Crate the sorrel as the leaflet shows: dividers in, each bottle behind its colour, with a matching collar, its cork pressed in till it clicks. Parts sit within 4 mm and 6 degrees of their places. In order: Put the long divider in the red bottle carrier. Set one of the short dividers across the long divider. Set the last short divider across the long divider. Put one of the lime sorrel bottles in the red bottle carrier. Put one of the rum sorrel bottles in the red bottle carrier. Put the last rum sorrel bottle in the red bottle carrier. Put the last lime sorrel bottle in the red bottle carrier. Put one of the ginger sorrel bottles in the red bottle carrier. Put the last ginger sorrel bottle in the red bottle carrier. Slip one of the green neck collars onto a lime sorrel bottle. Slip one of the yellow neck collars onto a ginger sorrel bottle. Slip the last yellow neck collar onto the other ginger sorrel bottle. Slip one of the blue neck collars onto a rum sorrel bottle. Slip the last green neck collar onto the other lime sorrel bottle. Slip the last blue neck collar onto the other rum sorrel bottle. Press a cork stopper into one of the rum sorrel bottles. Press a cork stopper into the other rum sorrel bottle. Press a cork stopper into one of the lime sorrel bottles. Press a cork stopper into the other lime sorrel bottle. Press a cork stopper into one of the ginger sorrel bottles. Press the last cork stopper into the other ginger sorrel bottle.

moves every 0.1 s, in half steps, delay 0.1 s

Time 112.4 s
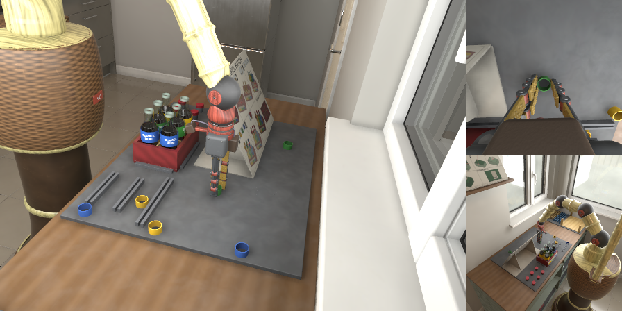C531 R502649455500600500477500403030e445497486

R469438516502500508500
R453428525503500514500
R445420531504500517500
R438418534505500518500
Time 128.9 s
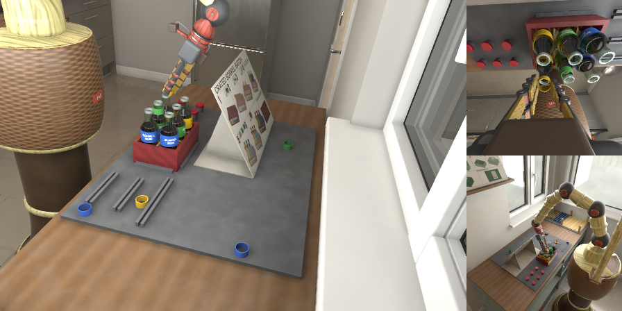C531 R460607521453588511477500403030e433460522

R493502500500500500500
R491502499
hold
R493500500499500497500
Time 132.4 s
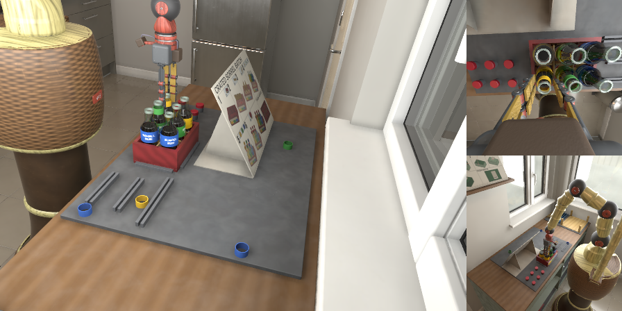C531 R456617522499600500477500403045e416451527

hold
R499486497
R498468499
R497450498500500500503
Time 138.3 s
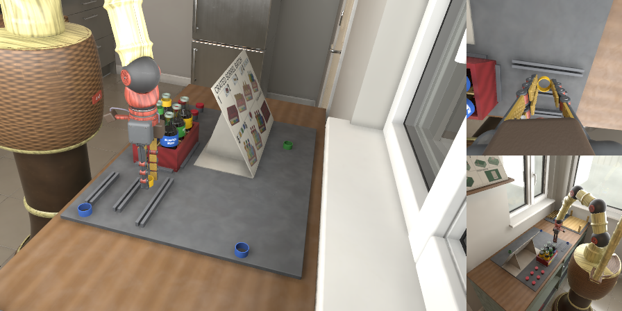C531 R457637446499600500494500400030e421474478

R525418568504506517500
R524418570504506517500
R522420571504508517500
R521420572504508517500
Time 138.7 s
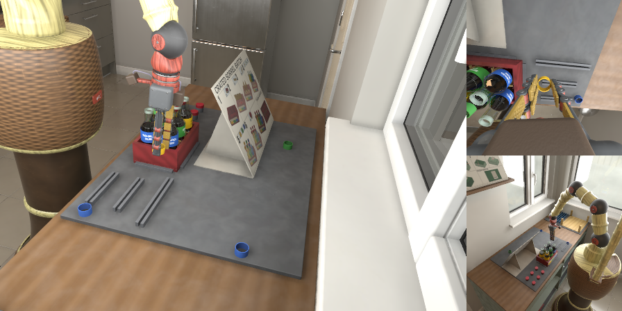C531 R463620460488599501490500400030e423463491

R521424575504506519500
R519438586504506519500
R518456594505508518500
R520474603505508515500
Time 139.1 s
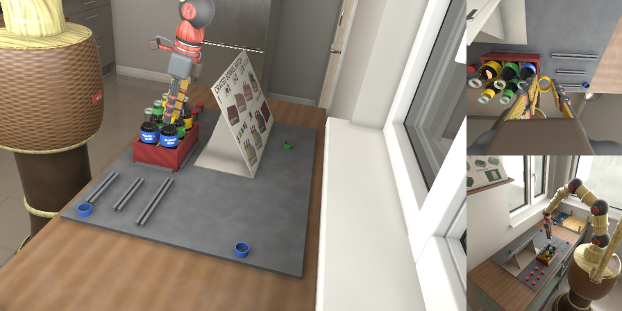C531 R468604478474596504485500401030e425456505

R521484605505506515500
R523492607505506515500
R524496605505506515500
R521500598506506513500
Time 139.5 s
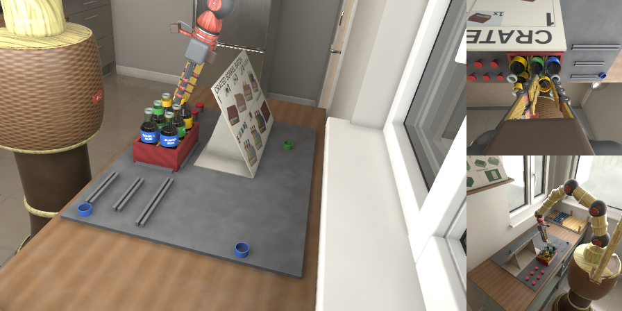C531 R472601497465593506481499402030e430457513

R518504587505506510500
R512512560
R507516530503502502500
R498510511
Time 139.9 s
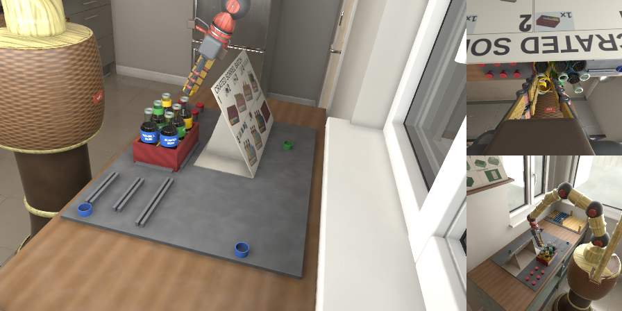C531 R477603515458590509478499403030e436461520

hold
R497496498500500500500
R498498499
hold
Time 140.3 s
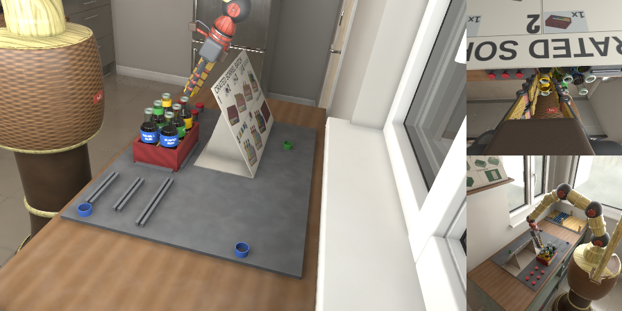C531 R477604517458590510477500403030e437462521

hold
hold
hold
hold
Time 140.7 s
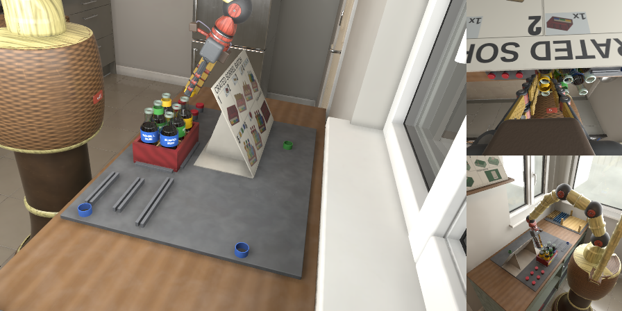C531 R477604517457590510477500403030e438463521

hold
hold
R496498495
hold
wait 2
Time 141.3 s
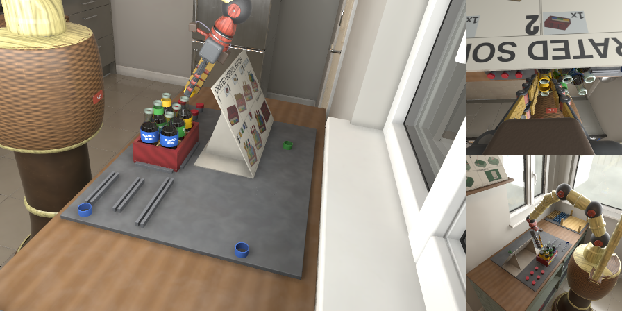C531 R477605516457590510477500403030e438463520

R497498498
R494502498
R491504499
R488506500
R488506500500500500500
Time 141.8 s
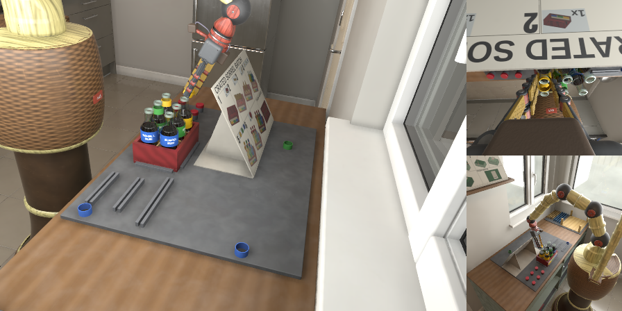C531 R476606516457590510477500403030e438463520

R491506499
R496504500
R493504500
R490502501
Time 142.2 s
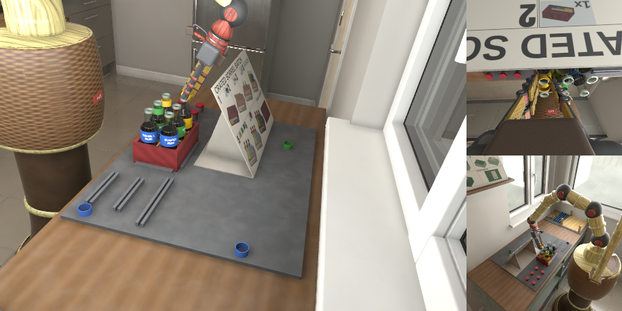C531 R475607517457590510477500403030e438464520

R490500501
R494500498
R494502498499500497500
R496502500498500492500
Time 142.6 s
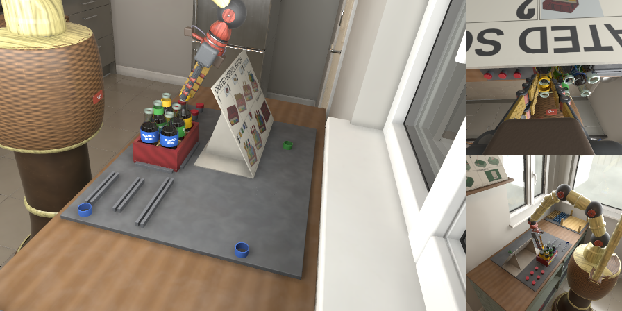C531 R474608517457590510477500403030e438463521

R493498500495500482500
R490496501494500472500
R487496501492500464500
R487498501491500461500
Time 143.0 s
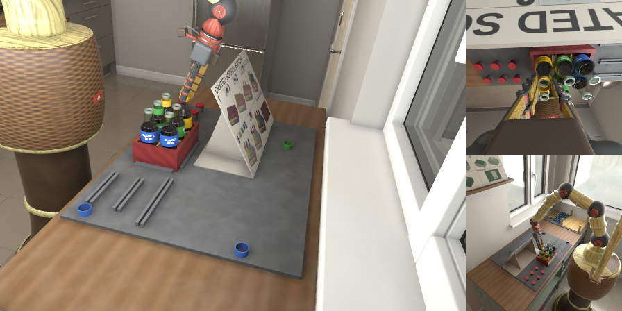C531 R473609517469595507477500403030e432458522

R490500501492500464500
R493502500493500470500
R496504500494500475500
R497506498495500482500
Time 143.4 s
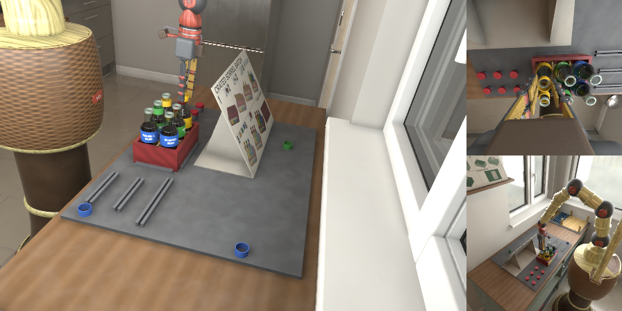C531 R471610518495600501477500403030e420451525

R497508498498500489500
R498508499
R498508499
R497508498
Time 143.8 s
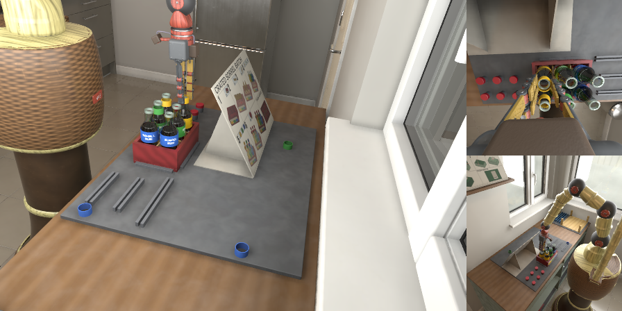C531 R471612518504600499477500403030e418451525

R497510498
R497508498
R497508498
R497508498
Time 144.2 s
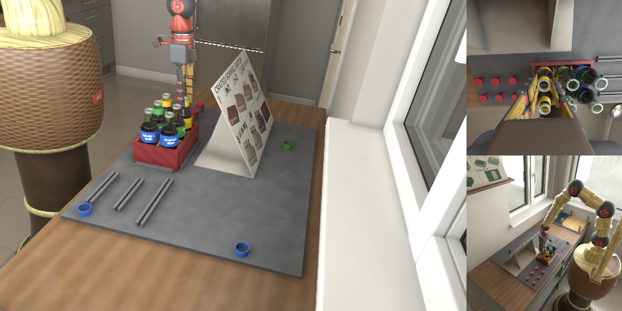C531 R471614518504600499477500403030e420452525

R498510499
R498508499
hold
hold
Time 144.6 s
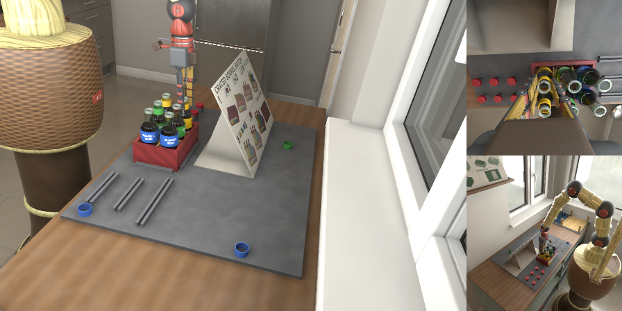C531 R471617518503600499477500403030e421454525

hold
R497496498500500500515
hold
hold
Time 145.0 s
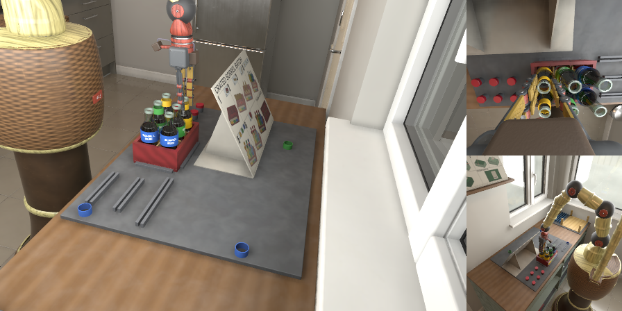C531 R471617518504600499477500403030e421454525

hold
hold
hold
R498486499
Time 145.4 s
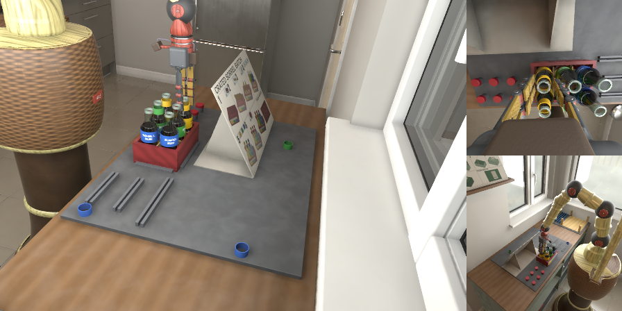C531 R471617518504600499477500403045e421454525

R498466499
R497450498
R493444496500502500500
R488448481500506500503
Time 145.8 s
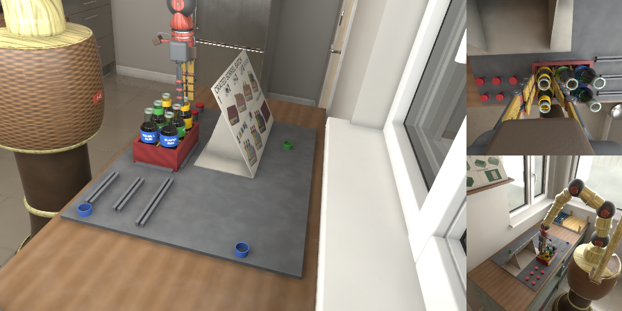C531 R471611518504600499477500403045e417450525

R478460453502514501500
R463476427501520503500
R456488408501526503500
R451496402499530502500
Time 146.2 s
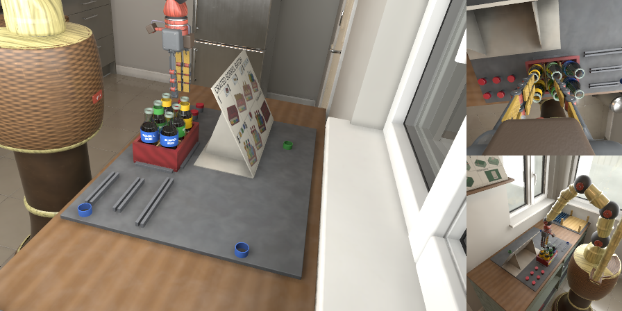C531 R467603509503600499468500405047e410444522

R449500401499532502500
R447504400499534502500
R447510400499534502500
R449516404499536502500
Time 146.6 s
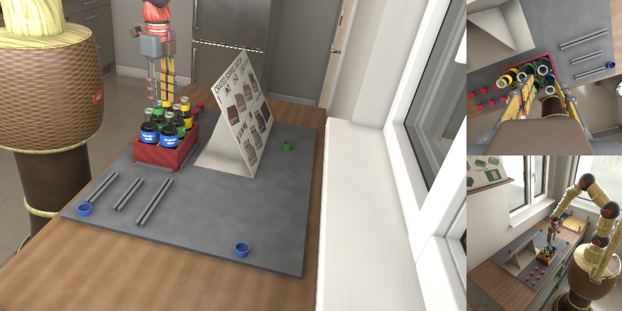C531 R457603488503600499447501415048e405444512

R451526405499536502500
R453540409499536502500
R454556419499536502500
R455564424499536502500
